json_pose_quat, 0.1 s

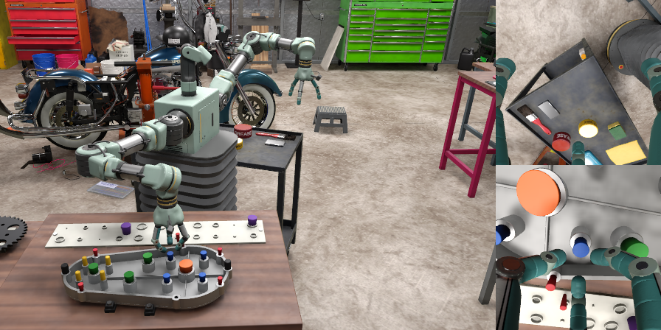R 240 -605 1083, 0 0 -100, -100 -4 0, 32, tips 0 -24 146, 21 12 146, -20 12 146. L 414 434 1300, 0 0 -100, 0 -100 0, 142, tips 0 82 147, 71 -41 147, -71 -41 147. Base. Camera 840 -1623 1909, -29 86 -42, 94 33 1
{"right": {"position": [0.240, -0.605, 1.083], "rotation": [0.000, -0.721, 0.693, 0.000], "gripper": 0.032, "thumb": [0.000, -0.024, 0.146], "index": [0.021, 0.012, 0.146], "middle": [-0.020, 0.012, 0.146]}, "left": {"position": [0.414, 0.434, 1.300], "rotation": [0.000, -1.000, 0.000, 0.001], "gripper": 0.142, "thumb": [0.000, 0.082, 0.147], "index": [0.071, -0.041, 0.147], "middle": [-0.071, -0.041, 0.147]}, "base": [0.000, 0.000, 0.000]}

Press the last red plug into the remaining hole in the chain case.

{"right": {"position": [0.221, -0.554, 1.088], "gripper": 0.035, "thumb": [0.000, -0.025, 0.146], "index": [0.023, 0.013, 0.146], "middle": [-0.021, 0.012, 0.146]}}
